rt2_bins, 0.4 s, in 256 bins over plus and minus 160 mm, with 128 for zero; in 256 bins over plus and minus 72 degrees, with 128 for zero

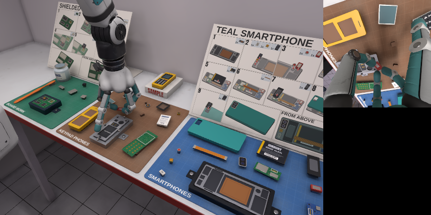R 498 -113 43, 0 -1 -100, 11 -99 1, 21, tips 0 -18 133, 106 -34 135, 11 15 133, -11 15 133, -106 -35 135. Camera -36 -399 472, 78 22 -58, 26 -96 -1

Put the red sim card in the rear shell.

0 95 130 116 125 128 94 226 128 128 128 128 128 128 128 128 128 128 128 128 128 128 128
